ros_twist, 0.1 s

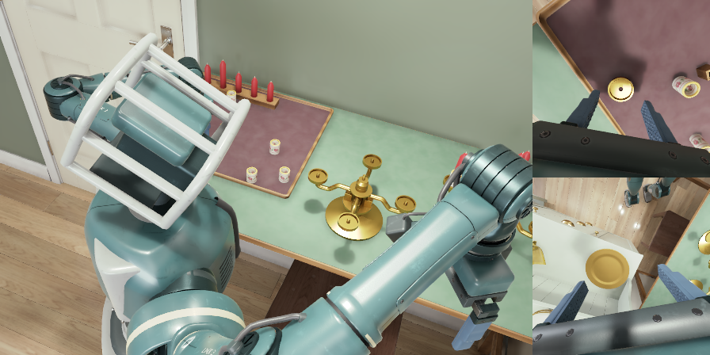R 372 -305 473, 0 0 -100, 0 100 0, 110. L 125 520 70, 0 0 -100, 97 24 0, 66. Base. Camera 58 -603 1040, 17 68 -71, 98 -20 4

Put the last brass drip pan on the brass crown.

right_twist: {linear: {x: 0.000, y: 0.000, z: 0.000}, angular: {x: 0.00, y: 0.00, z: 0.00}}
right_gripper: {position: 0.110}
left_twist: {linear: {x: -0.001, y: 0.001, z: -0.061}, angular: {x: 0.00, y: 0.00, z: 0.00}}
left_gripper: {position: 0.066}
cmd_vel: {linear: {x: 0.000, y: 0.000}, angular: {z: 0.00}}
